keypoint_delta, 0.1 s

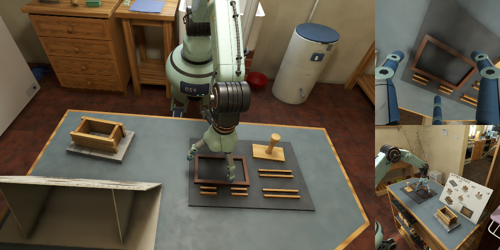R 108 580 396, -1 100 1, 100 1 -4, 142, tips 0 -80 146, 69 40 147, -69 40 147. Base. Camera 655, 3 73 68, 100 -3 0

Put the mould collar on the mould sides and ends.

R500508500500501500500499500t500500500i500500500m499500500 B500500500
